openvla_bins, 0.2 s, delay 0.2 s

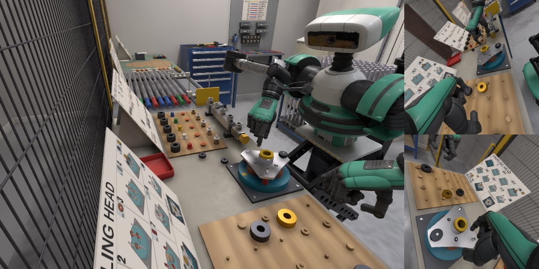R 204 16 721, -1 88 48, -57 39 -73, 27, tips 15 18 124, 15 77 126, 6 43 74, -10 40 66, -21 39 59. L 299 146 441, -1 88 48, 75 33 -57, 23, tips 16 -20 106, 17 -73 107, 6 -44 74, -10 -40 67, -22 -39 60. Base. Camera 480, 1 -88 -48

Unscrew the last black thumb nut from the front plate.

143 136 127 128 126 127 74 128 128 128 128 128 128 128 128 128 128 128 128 128 128 128 128 128 128 128 128 128 63 128 128 128 128 128 128 128 128 128 128 128 128 128 128 128 128 128 128
